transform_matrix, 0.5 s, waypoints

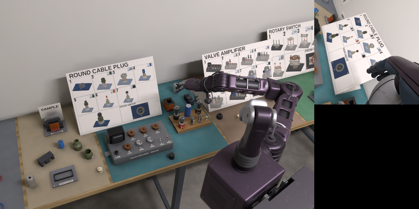R 513 -218 234, 29 -5 -95, 87 43 25, 81, tips 13 -10 103, 18 89 104, 3 90 105, -11 90 102, -24 88 86. Base. Camera -213 533 1162, 56 -45 -69, -60 -80 4
matrix: -0.397 0.869 0.294 0.513 0.903 0.428 -0.046 -0.218 -0.165 0.247 -0.955 0.234; gripper: 0.081; thumb: 0.013 -0.010 0.103; index: 0.018 0.089 0.104; middle: 0.003 0.090 0.105; ring: -0.011 0.090 0.102; little: -0.024 0.088 0.086
base: 0.000 0.000 0.000

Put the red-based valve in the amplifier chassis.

matrix: -0.397 0.870 0.294 0.513 0.903 0.427 -0.046 -0.218 -0.166 0.247 -0.955 0.219
